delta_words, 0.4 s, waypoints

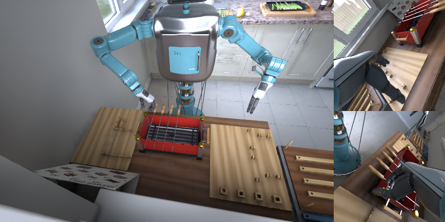R -178 729 656, -25 97 2, 94 25 -23, 21, tips 15 29 124, 21 65 125, 4 65 125. L 421 704 615, 0 100 0, 56 0 83, 96, tips 15 13 123, 21 -104 125, 4 -106 125. Base. Camera 921, -6 76 64, 100 8 0

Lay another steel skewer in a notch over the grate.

R left 151 down 5 away 2 tipaway 1 open 1t500499500i500500500m500500500 L right 0 tipaway 0t500500500i501498499m501500499 B500500500
